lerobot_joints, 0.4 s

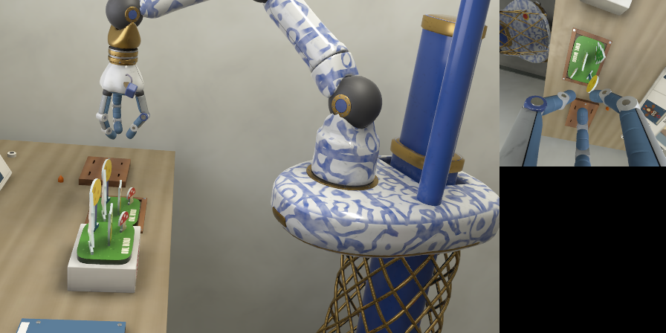R joints -114 -48 -112 93 -47 72 44, 512 -190 183, 0 -1 -100, 85 -53 1, 26, tips 0 -21 147, 18 10 146, -18 10 147. Torso joints 535. Camera 815 1052 622, -42 -83 -36, -91 41 11
{"j1.pos": -114.0, "j2.pos": -48.2, "j3.pos": -111.6, "j4.pos": 92.9, "j5.pos": -47.5, "j6.pos": 72.1, "j7.pos": 43.7, "grip.pos": 18, "thumb_x.pos": 0.0, "thumb_y.pos": -21.1, "thumb_z.pos": 146.6, "index_x.pos": 17.8, "index_y.pos": 10.2, "index_z.pos": 146.3, "middle_x.pos": -18.3, "middle_y.pos": 10.1, "middle_z.pos": 146.7, "t1.pos": 535.0}

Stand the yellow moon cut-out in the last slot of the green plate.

{"j1.pos": -103.7, "j2.pos": -40.7, "j3.pos": -104.8, "j4.pos": 104.8, "j5.pos": -42.9, "j6.pos": 69.6, "j7.pos": 44.7, "grip.pos": 18, "thumb_x.pos": 0.0, "thumb_y.pos": -21.1, "thumb_z.pos": 146.7, "index_x.pos": 17.5, "index_y.pos": 10.6, "index_z.pos": 146.1, "middle_x.pos": -18.6, "middle_y.pos": 10.1, "middle_z.pos": 146.8, "t1.pos": 534.9}
